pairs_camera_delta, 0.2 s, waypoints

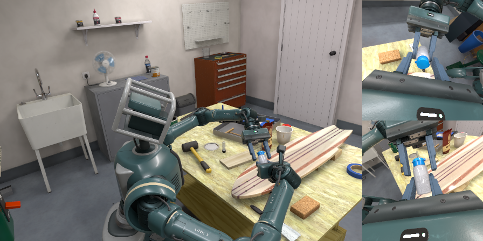R 336 178 998, -5 -5 100, 99 -10 5, 32. L 332 150 1010, 11 84 -53, -99 11 -3, 51. Base. Camera 794, -8 -92 -39

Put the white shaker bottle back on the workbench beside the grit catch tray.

R: position x=+0 y=+0 z=+0 grip=-8 | L: position x=+0 y=+0 z=+0 | base forward=+0 left=+0 turn_left=+0.0
